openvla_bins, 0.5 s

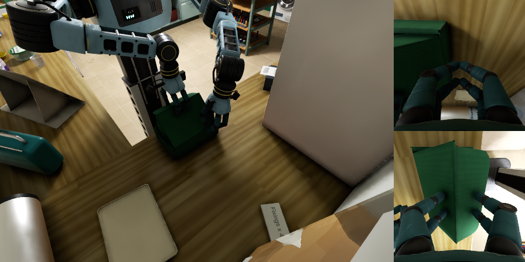R -77 -98 753, 7 66 75, -60 -57 56, 50, tips 18 -33 130, 19 33 131, -19 33 130, -19 -33 130. L 52 -15 717, -20 75 63, 60 60 -53, 0, tips 19 7 130, 19 -6 130, -19 -6 130, -19 7 130. Base. Camera 656, -6 -65 -76

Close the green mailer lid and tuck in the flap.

128 128 128 128 128 128 89 128 130 128 128 127 128 128 126 128 128 130 128 106 149 149 128 128 128 0 128 128 128 128 128 128 128 128 128 128 128 128 128 128 128
